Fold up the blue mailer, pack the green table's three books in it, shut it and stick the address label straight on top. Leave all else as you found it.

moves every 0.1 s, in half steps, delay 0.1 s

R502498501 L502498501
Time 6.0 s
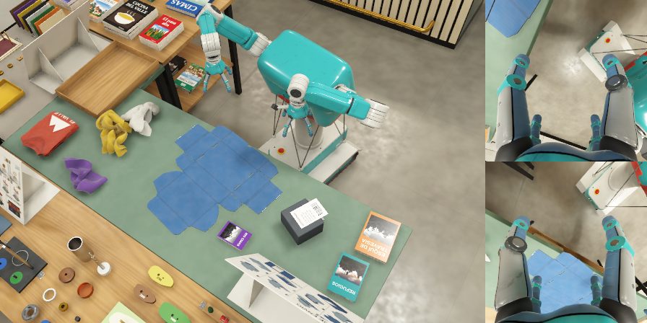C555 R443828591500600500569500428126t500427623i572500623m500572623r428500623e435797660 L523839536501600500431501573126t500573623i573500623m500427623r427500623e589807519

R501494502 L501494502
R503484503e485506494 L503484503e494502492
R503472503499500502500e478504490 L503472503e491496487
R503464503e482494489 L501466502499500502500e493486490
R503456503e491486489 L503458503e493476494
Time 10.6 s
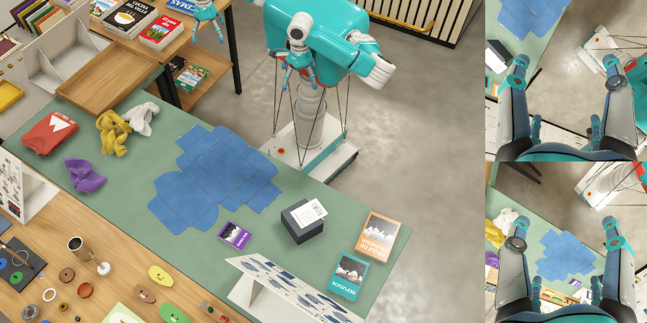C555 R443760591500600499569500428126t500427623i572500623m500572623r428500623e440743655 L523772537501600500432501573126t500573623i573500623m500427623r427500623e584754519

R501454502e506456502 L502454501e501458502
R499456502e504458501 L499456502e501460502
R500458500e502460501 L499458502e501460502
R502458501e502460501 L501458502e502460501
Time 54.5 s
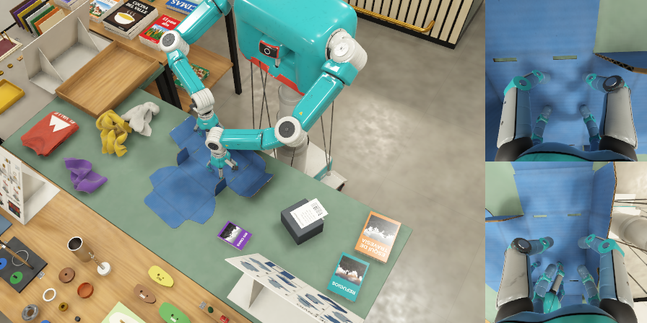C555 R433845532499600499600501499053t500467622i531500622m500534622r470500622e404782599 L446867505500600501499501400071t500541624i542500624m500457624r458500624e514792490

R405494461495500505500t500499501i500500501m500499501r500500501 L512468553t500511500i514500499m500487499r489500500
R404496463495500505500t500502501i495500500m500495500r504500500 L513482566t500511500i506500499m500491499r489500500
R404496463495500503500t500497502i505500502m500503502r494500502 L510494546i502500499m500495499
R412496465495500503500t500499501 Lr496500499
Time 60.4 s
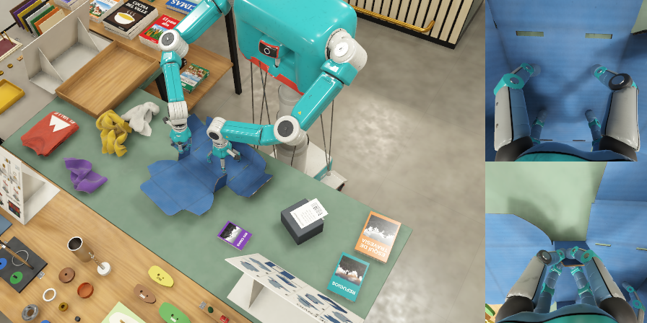C555 R405853523487598486599513502001t500494623i507500623m500508623r492500623e404781599 L447867516500600501501501400097t500555623i556500623m500444623r443500623e513794493

R532486519493502509500 Lt500500499i492500501r499500500
R527490516496500507500 Lm500505500
R519492507 Li493500501m500504500r501500500
Rm500469474r529499477 Lt500496501i490500501m500509501r509500501
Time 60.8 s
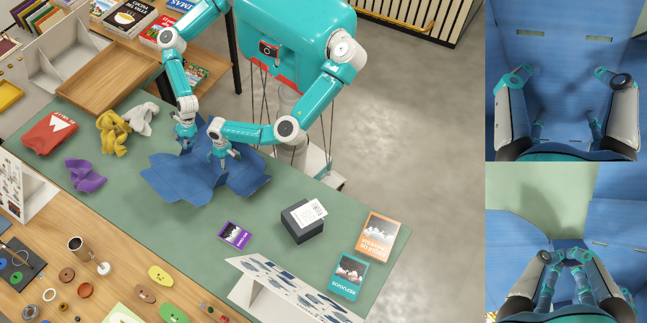C555 R409852526479596482598521499002t500494623i506500623m500509624r492500623e401781604 L447867517500600501501501400097t500554623i557500623m500444623r442500623e513794493

Lt500494501i489500501m500509501r511500501
Lt500495501i490500501m500508501r510500501
Lr508500501
Lt500498500i492500501m500506501r505500501
R513494506499502496500 Lt500499500i495500501m500504501r503500501
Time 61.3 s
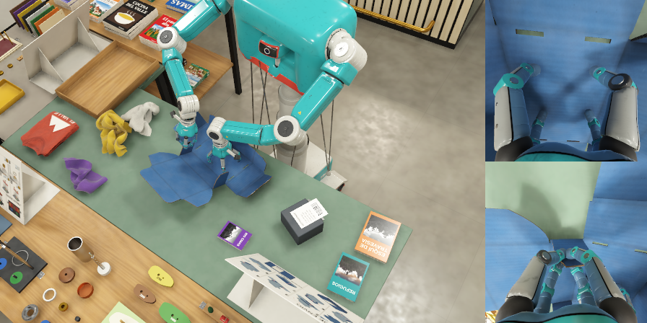C555 R409852526479596482598521499002t500494623i506500623m500509624r492500623e401781604 L447867516500600500502500400094t500552623i556500623m500445623r446500623e513794493

R516496517499508496500 Lt500501500r502500501
R522498525501510498500 L505516495498498499500i496500501m500503500
R525502528500510500500 Li496500501r501500500
R530506527498508501500 L504516495m500502500r499500500
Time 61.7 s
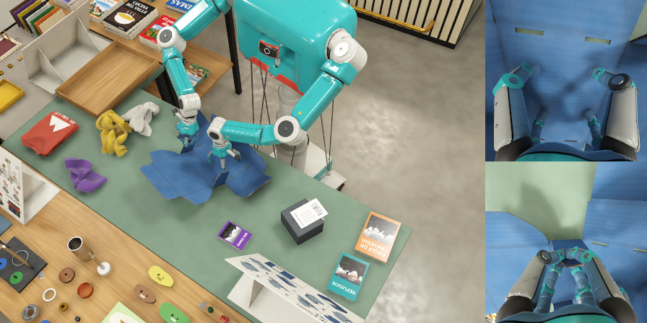C555 R410852529478596483598521493002t500494623i506500623m500509624r492500623e401782606 L447867516500600501502501400094t500552623i557500623m500445623r447500623e513794493

R532510526497504503500 Lt500502500i495500501
R535516524496502505500 Li495500501
R535522524496504505500
R535530524497504503500r530500476 Lm500501501
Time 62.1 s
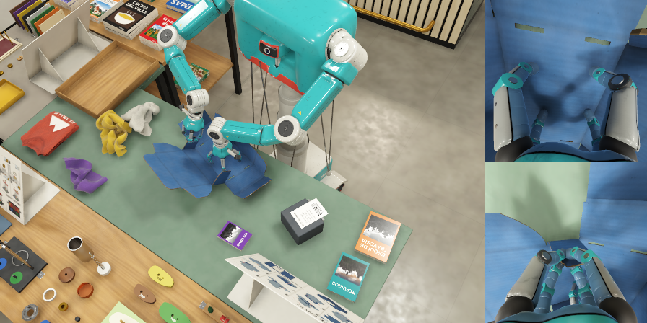C555 R414852533472594479596526487001t500494623i506500622m500508624r492500623e400784609 L447867516500600500501500400093t500552623i559500622m500445623r448500623e513794493

R531538521498504501500
R529546523498504499500
R525550522498506499500
R518550517499504498500
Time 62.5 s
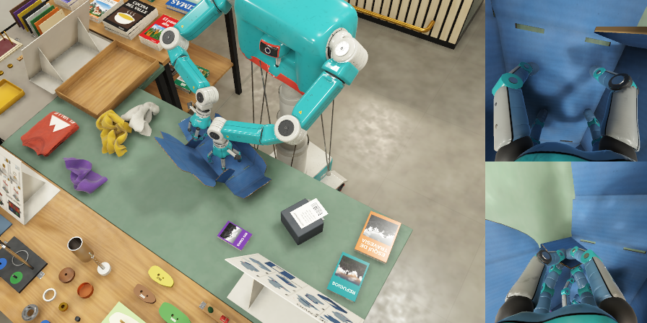C555 R419853536466590475593530481001t500494623i506500622m500509623r493500622e402788611 L447867516500600500502500400094t500553623i558500622m500445623r447500623e513794494

hold
R493498494502500499500 L497502497500500500500t500501500
hold
L497502497
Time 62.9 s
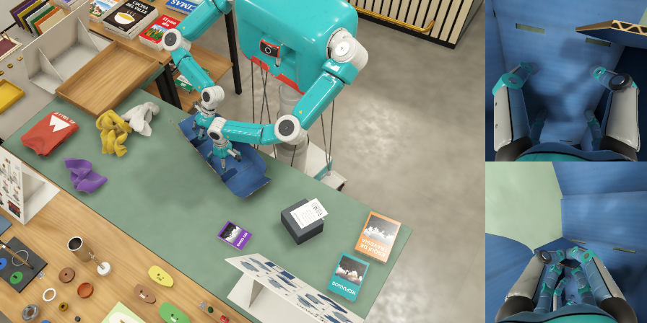C555 R421854538463589474592532478001t500494623i506500622m500508623r493500623e402790612 L447867516500600501502501400095t500553623i557500623m500445623r447500623e513794493

hold
hold
L500502500500500500500t500501500i498500500m500499500r499500500
L500498500i497500500r498500500
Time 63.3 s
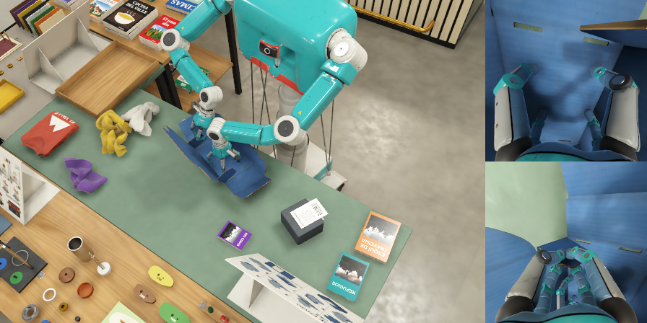C555 R421854537464590474592531479001t500494623i506500622m500508623r493500623e402789611 L447867516500600501502501400095t500554623i557500623m500446623r446500623e513794493

L500492500
R499506498498496499500m500470476 L504490501498502501500
R494506490498492499500 L509492507495506503500i500500501
R490508483501488498500 L510496509493506504500
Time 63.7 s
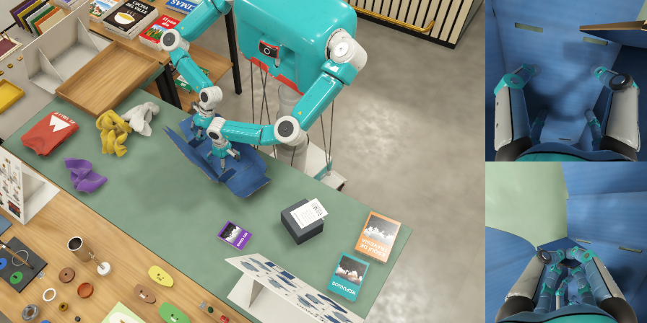C555 R420854537464589474593531479001t500494623i507500622m500508623r493500623e402789611 L447866516499600500502500400096t500555623i555500623m500445623r445500623e513794493

R487508480501488498500
R485508479501488498500
R485508481500486500500
R487508486500488500500
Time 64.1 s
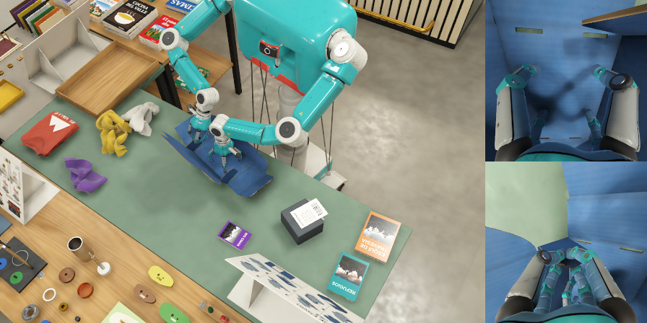C555 R418854533467590471594531487001t500494623i507500622m500508623r493500623e402787610 L448866517497600497499497400096t500555623i555500624m500445623r445500623e514794492

R491510493
hold
hold
hold
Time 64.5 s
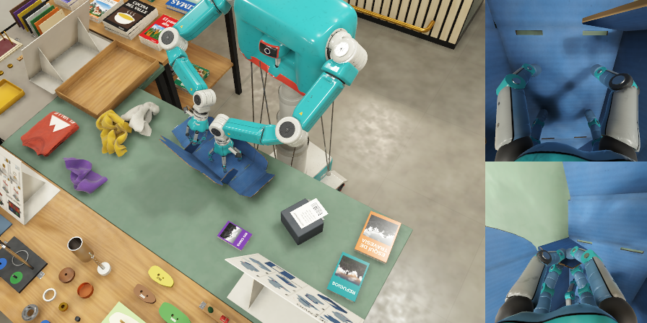C555 R417854531468590469595531492001t500494623i507500622m500508623r493500623e401786610 L448866517498600497499497400096t500555623i555500624m500445623r445500623e514794492

hold
L510504507
L518510511
R500510500 L514518508
L507524504
